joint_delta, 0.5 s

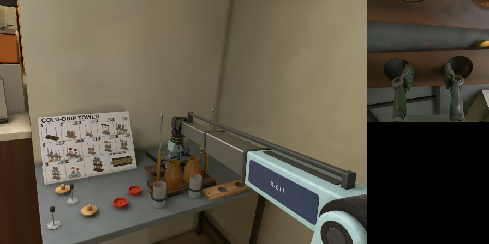R joints 11 81 245 245 6 -83 -18, 969 -148 790, -1 10 -99, -11 99 10, 52. Torso joints 673. Camera -78 466 1433, 81 -50 -32, -50 -86 9

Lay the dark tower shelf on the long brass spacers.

R499563491491500438507484
